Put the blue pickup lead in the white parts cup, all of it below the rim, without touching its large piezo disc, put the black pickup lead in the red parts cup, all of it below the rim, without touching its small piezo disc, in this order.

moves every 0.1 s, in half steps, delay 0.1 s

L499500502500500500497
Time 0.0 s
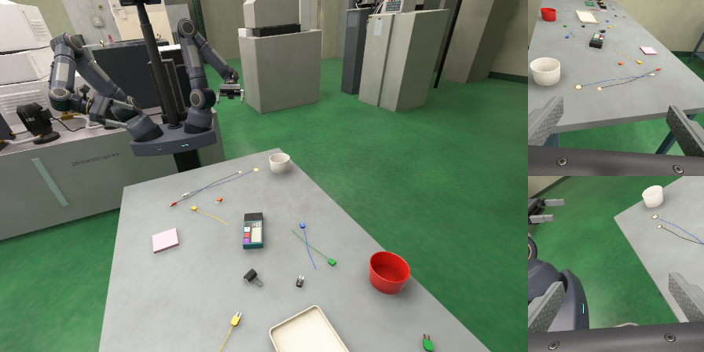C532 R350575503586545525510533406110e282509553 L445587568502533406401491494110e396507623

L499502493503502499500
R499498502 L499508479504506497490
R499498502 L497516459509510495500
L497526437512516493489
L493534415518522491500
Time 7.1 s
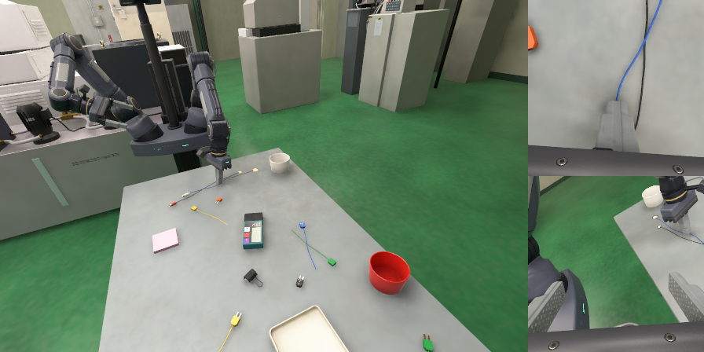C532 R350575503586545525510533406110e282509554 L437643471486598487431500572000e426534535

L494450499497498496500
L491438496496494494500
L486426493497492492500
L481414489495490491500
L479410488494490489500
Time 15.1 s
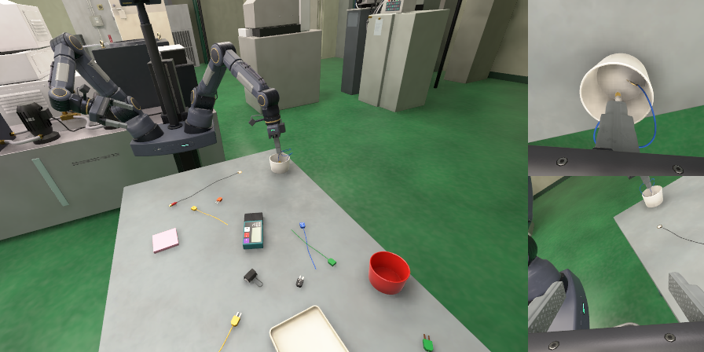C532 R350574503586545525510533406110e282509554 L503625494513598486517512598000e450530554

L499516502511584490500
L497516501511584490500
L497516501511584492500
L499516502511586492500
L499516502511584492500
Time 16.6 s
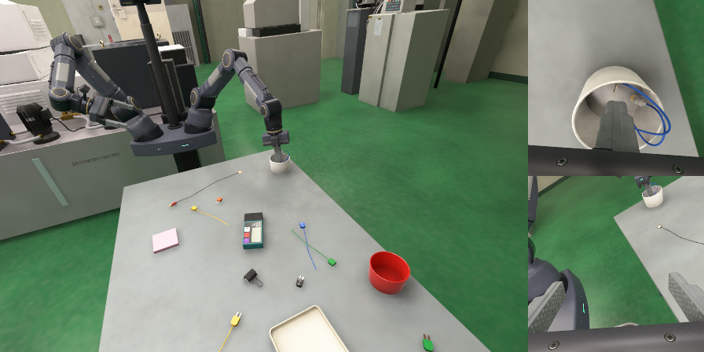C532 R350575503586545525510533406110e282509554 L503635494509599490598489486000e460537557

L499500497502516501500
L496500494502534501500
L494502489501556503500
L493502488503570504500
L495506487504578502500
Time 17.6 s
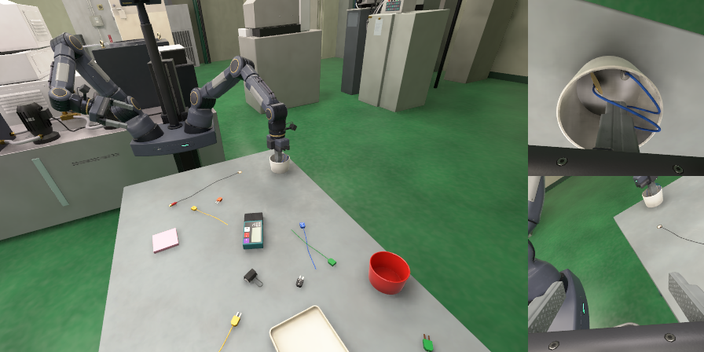C532 R350575503586545525510533406110e282509554 L501638490499600490544492411000e467547558

L499506502498564495500
L499502502498548495512
L497500501499526497500
hold
hold
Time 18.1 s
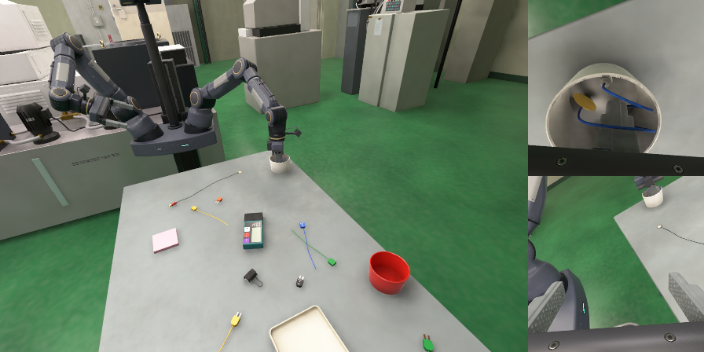C532 R350574503586545525510533406110e282509554 L501641490499600490494490401000e470549559

hold
hold
L499496502
L499486502
L499474502
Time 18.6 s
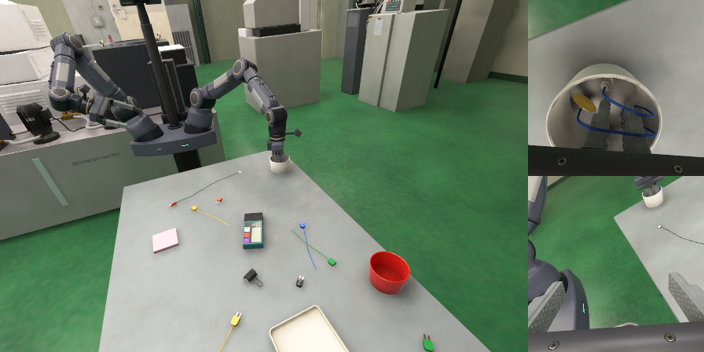C532 R350575503586545525510533406110e282509554 L501641490498600490494490401012e470549559

L498456504499502497500
L500440504501500494500
L501428507502490490500
L502422510503476488500
L501424512497454492500
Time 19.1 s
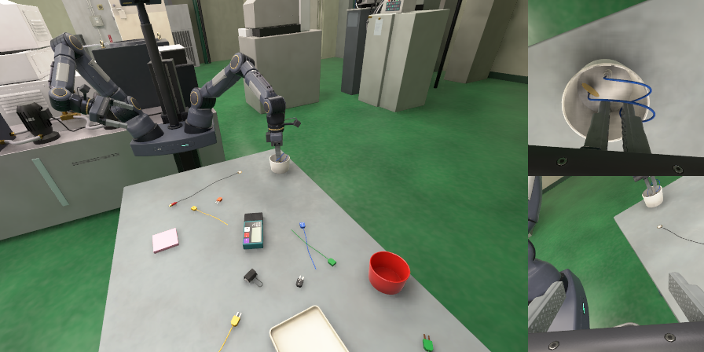C532 R350574503586545525510533406110e282509554 L502629490503600491496491400012e467542561

L501430512489436495500
L503448512484430497500
L504464511483434499500
L503482508488458501500
L500492504496484500500
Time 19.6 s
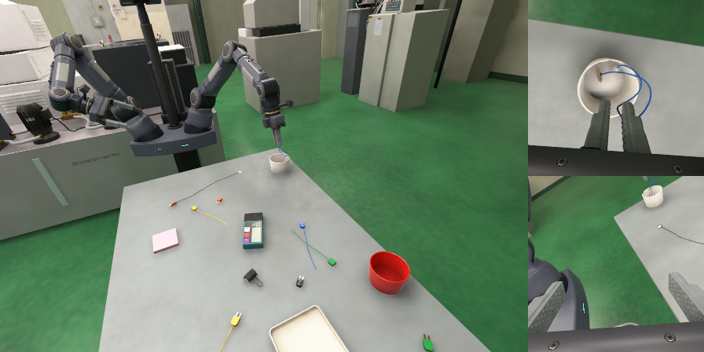C532 R350574503586545525510533406110e282509554 L503614493513598486546481413012e459530566

hold
L497498501
hold
hold
hold
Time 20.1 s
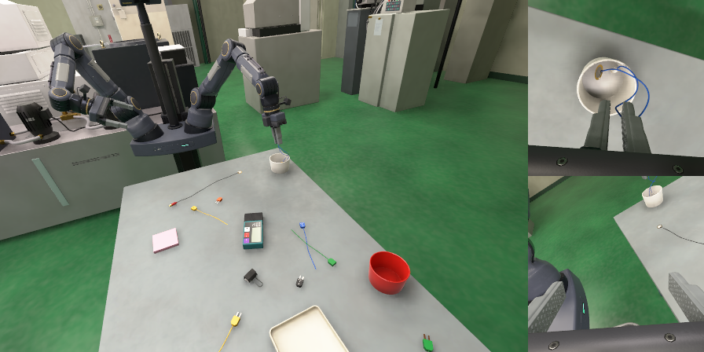C532 R350575503586545525510533406110e282509554 L503613493514598485552480417012e459529567

hold
hold
hold
L499498502
hold
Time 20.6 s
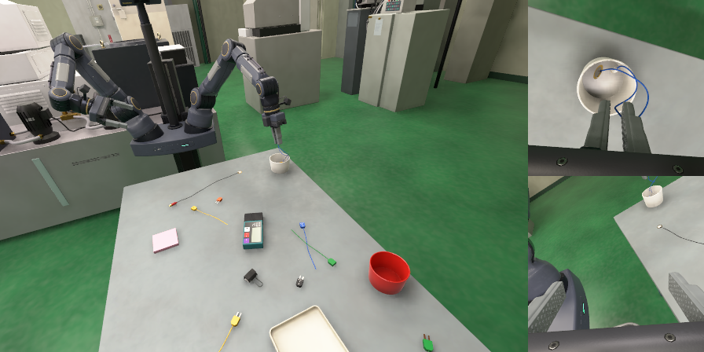C532 R350575503586545525510533406110e282509554 L503613493514598485552480417012e459529567

hold
hold
hold
hold
hold
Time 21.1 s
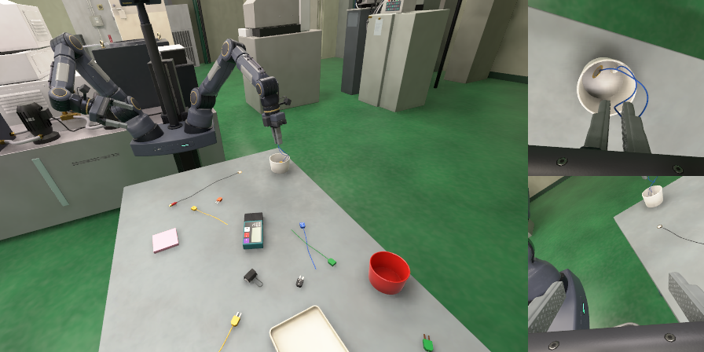C532 R350575503586545525510533406110e282509554 L503613493514598485552480417012e459529567

hold
hold
hold
hold
hold
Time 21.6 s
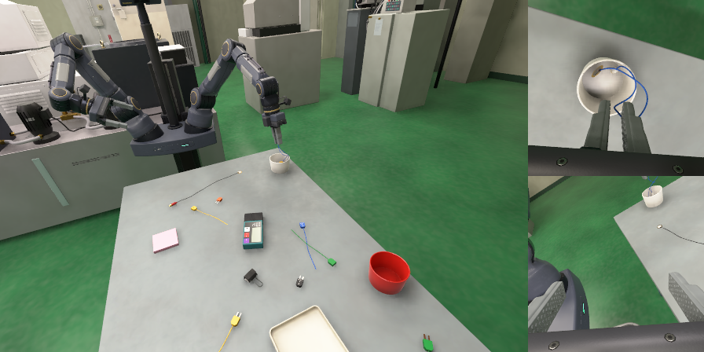C532 R350575503586545525510533406110e282509554 L503613493514598485552480417012e459529567

hold
hold
hold
hold
hold
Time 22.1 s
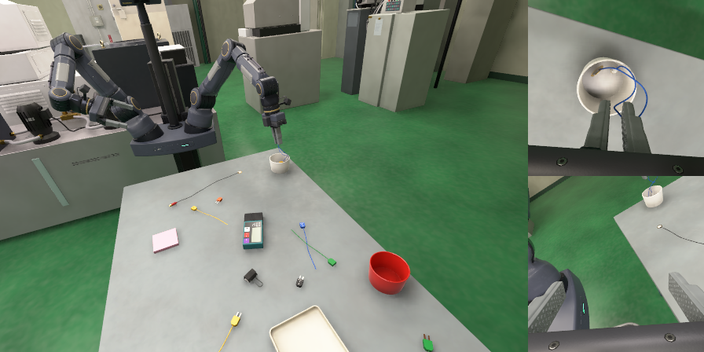C532 R350575503586545525510533406110e282509554 L503613493514598485552480417012e459529567

hold
hold
hold
hold
hold
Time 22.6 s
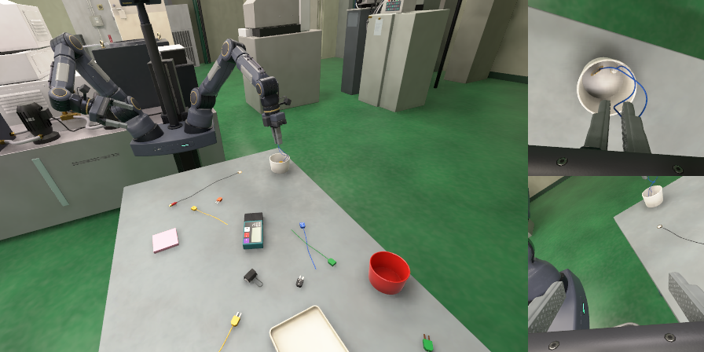C532 R350575503586545525510533406110e282509554 L503613493514598485552480417012e459529567

hold
hold
hold
hold
L496500503496482503500
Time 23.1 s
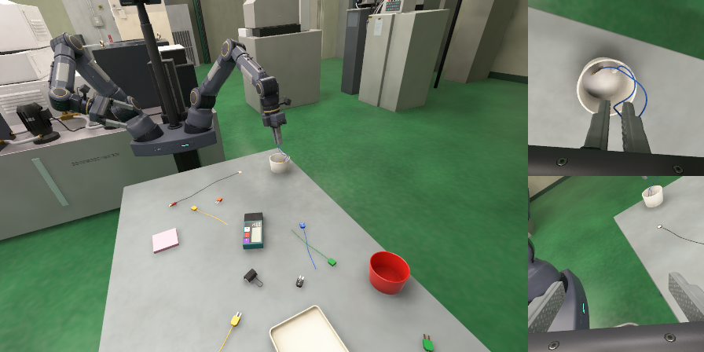C532 R350575503586545525510533406110e282509554 L503613493514598485552480417012e459529567

L495500502495464506500
L492500503492444512500e499500497
L492500503491430514500
L492502503491424515500
L491500500491424515504
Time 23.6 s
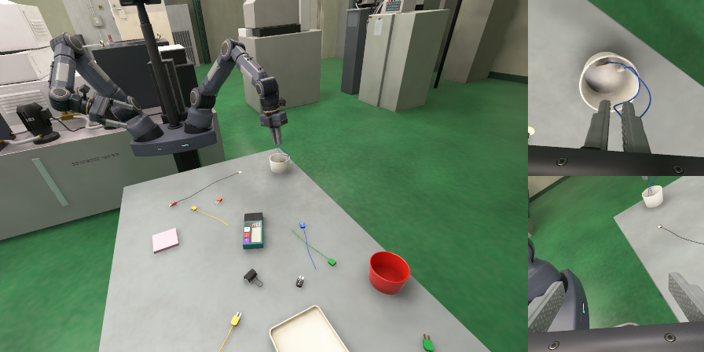C532 R350574503586545525510533406110e282509554 L502614494512598485580481443012e458529567

L496500500491424514500
L496500498494428513505
L499504497495448511500
L500506496497468507500
L502508496
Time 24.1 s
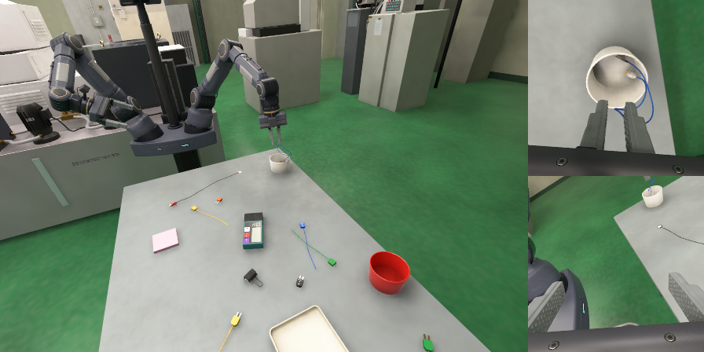C532 R350575503586545525510533406110e282509554 L501614493510598486600491503017e456529564

L502506496500496500483
L503502499
hold
L499498502
hold
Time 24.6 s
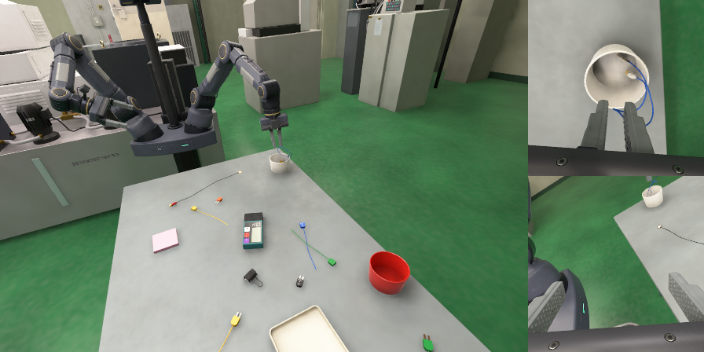C532 R350575503586545525510533406110e282509554 L502616492509599486599492509009e456530562

hold
hold
hold
hold
hold
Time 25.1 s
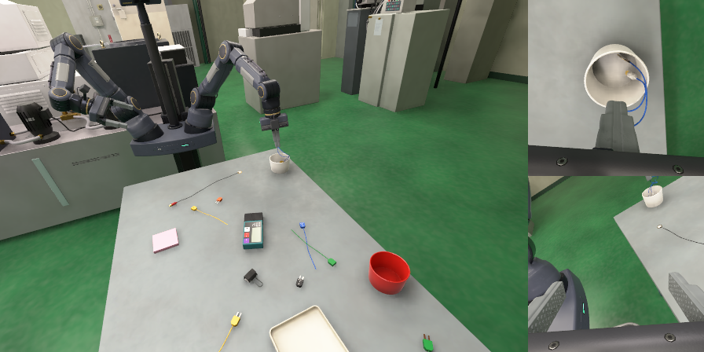C532 R350575503586545525510533406110e282509554 L502616492509599486599492509000e456530562

hold
hold
hold
hold
hold
hold
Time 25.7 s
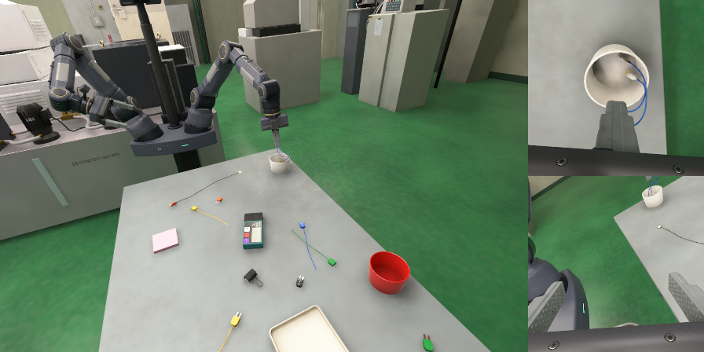C532 R350575503586545525510533406110e282509554 L502616492509599486599492509000e456530562

hold
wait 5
L496502505499506502500
L489508508501514503500
L484516515502526505500
L481520517504538506500
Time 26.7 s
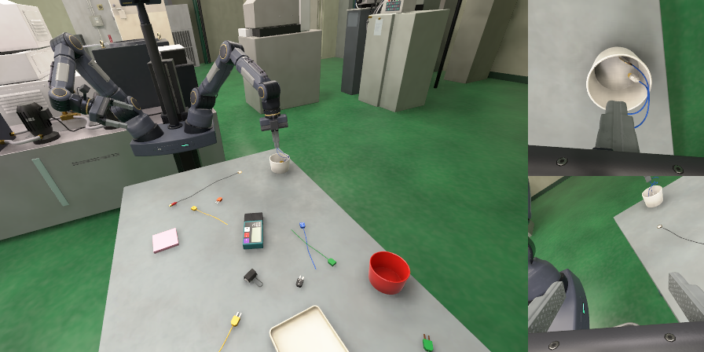C532 R350575503586545525510533406110e282509554 L500617493507599486600493502000e457530563

L487524518506548505500
L491524514508556506500
L497524512510558507500
L499524511511560505500
L501522507508560502500
